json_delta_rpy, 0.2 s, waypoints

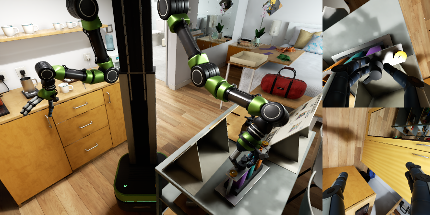R 303 -481 198, 45 -45 -77, 74 -29 61, 126, tips 0 -75 146, 12 74 147, -12 74 147. L 616 480 158, 0 1 -100, 22 -98 -1, 28, tips 0 24 144, 12 -22 146, -12 -20 146. Base. Camera 1130 156 744, -85 1 -53, 1 100 0

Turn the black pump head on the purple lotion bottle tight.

{"right": {"position": {"x": -0.9, "y": 0.0, "z": 0.3}, "rotation": {"roll": 0.1, "pitch": 0.0, "yaw": 0.0}, "index": {"index_x": 0.0, "index_y": -0.1, "index_z": 0.0}, "middle": {"middle_x": 0.0, "middle_y": -0.1, "middle_z": 0.0}}, "left": {"position": {"x": -0.6, "y": 0.0, "z": 0.7}, "rotation": {"roll": 0.0, "pitch": 0.1, "yaw": 35.5}, "grip": 0.25, "thumb": {"thumb_x": 0.0, "thumb_y": 1.0, "thumb_z": 0.1}, "index": {"index_x": 0.0, "index_y": -2.3, "index_z": 0.0}, "middle": {"middle_x": 0.0, "middle_y": -2.3, "middle_z": 0.0}}, "base": {"forward": 0.1, "left": 0.1, "turn_left": 0.0}}
